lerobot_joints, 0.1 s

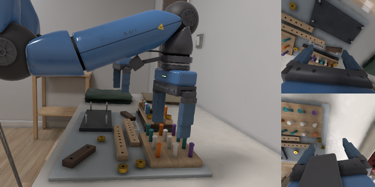R joints 8 11 102 0 -112 -8, 486 -273 922, 0 0 -100, 1 -100 0, 94. L joints -10 16 97 0 -113 10, 514 137 938, 0 0 -100, 1 100 0, 94. Torso joints 745. Base. Camera 232 -641 1067, 43 89 -18, 90 -42 7
{"right_j1.pos": 8.1, "right_j2.pos": 10.5, "right_j3.pos": 101.7, "right_j4.pos": 0.0, "right_j5.pos": -112.2, "right_j6.pos": -8.4, "right_grip.pos": 100, "left_j1.pos": -10.3, "left_j2.pos": 15.8, "left_j3.pos": 97.4, "left_j4.pos": 0.0, "left_j5.pos": -113.2, "left_j6.pos": 9.9, "left_grip.pos": 100, "t1.pos": 745.3, "forward.pos": 0.0, "left.pos": 0.0, "turn_left.pos": 0.0}

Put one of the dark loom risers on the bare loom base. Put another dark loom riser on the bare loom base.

{"right_j1.pos": 6.7, "right_j2.pos": 7.9, "right_j3.pos": 104.0, "right_j4.pos": 0.0, "right_j5.pos": -111.9, "right_j6.pos": -10.5, "right_grip.pos": 57, "left_j1.pos": -9.7, "left_j2.pos": 16.0, "left_j3.pos": 95.8, "left_j4.pos": 0.0, "left_j5.pos": -111.7, "left_j6.pos": 2.3, "left_grip.pos": 57, "t1.pos": 745.2, "forward.pos": 0.0, "left.pos": 0.0, "turn_left.pos": 0.0}
